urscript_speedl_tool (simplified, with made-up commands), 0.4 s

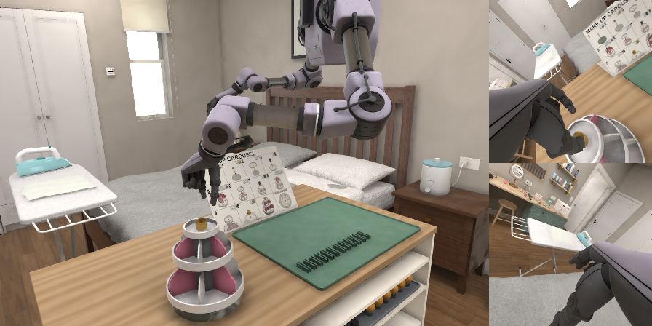R -122 199 1613, -19 98 -2, -98 -19 7, 96, tips 15 -12 123, 26 105 124, 5 106 125, -16 106 122, -40 102 103. L -109 311 814, 0 100 0, 63 0 -78, 26, tips 15 -18 124, 23 -74 126, 5 -44 74, -11 -40 66, -27 -38 60. Base. Camera 603, -1 26 96, 100 4 0

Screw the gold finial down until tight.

right: speedl(in_tool([0.000, 0.000, 0.000, 0.00, 0.00, 0.00]), a=5)
right: rq_move(0)
right: set_thumb([0.000, 0.000, 0.000])
right: set_index([0.000, 0.000, 0.000])
right: set_middle([0.000, 0.000, 0.000])
right: set_ring([0.000, 0.000, 0.000])
right: set_little([0.000, 0.000, 0.000])
left: speedl(in_tool([0.069, -0.004, -0.069, 0.00, 0.00, 0.00]), a=5)
left: rq_move(186)
left: set_thumb([0.000, 0.000, 0.000])
left: set_index([0.000, 0.000, 0.000])
left: set_middle([0.000, 0.000, 0.000])
left: set_ring([0.000, 0.000, 0.000])
left: set_little([0.000, 0.000, 0.000])
set_base([0.000, 0.000, 0.000])
